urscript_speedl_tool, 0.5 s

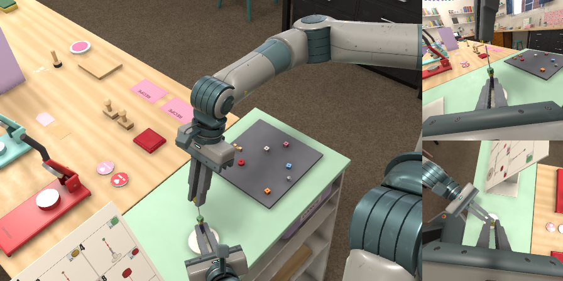R -104 843 630, -22 95 -23, -72 0 69, 12. L -104 966 623, -27 34 90, 96 1 28, 9. Base. Camera 1833, -6 72 69, 100 8 0

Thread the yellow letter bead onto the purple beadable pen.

speedl(in_tool([-0.005, 0.000, 0.012, 0.00, 0.00, 0.00]), a=5) # right
rq_move(254) # right
speedl(in_tool([0.000, 0.000, 0.000, 0.00, 0.00, 0.00]), a=5) # left
rq_move(255) # left
set_base([0.000, 0.000, 0.000])
